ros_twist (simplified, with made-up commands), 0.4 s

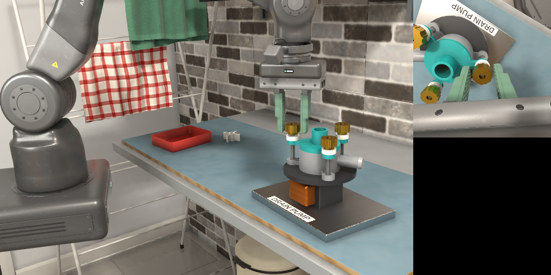R 534 -151 167, 0 0 -100, -82 57 0, 33. Camera 257 -953 408, 13 95 -29, 99 -16 -6

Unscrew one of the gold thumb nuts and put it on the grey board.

twist: {linear: {x: 0.000, y: 0.000, z: 0.000}, angular: {x: 0.00, y: 0.00, z: 0.00}}
gripper: {position: 0.000}
